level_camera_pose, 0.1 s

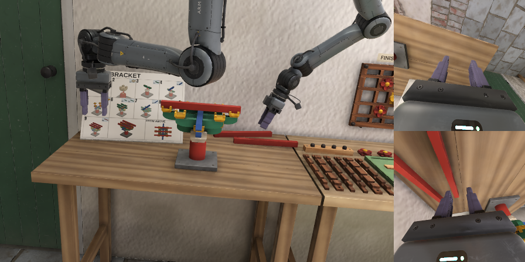R 307 406 1364, -38 93 0, 0 0 -100, 35. L -297 296 1019, 0 100 0, -100 0 -5, 49. Base. Camera 508, 2 32 95, 100 -7 0
R577601591462593500500500400035 L426574505500600500400500495049 B500500500

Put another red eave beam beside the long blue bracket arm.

R582607595463593500500500400035
